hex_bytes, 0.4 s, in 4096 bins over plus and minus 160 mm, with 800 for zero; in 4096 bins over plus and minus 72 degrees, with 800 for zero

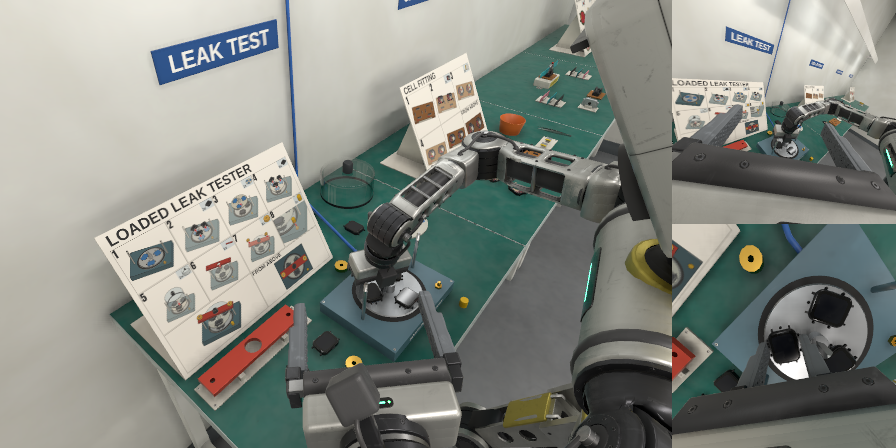R 85 655 576, -6 98 17, 93 0 36, 43. L 31 317 248, -6 7 100, 99 -8 7, 110. Base. Camera 708, 1 64 77, 100 -1 0

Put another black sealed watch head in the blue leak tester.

9808326078068177F29BF5A37A09FE79B6E08A3845800800800
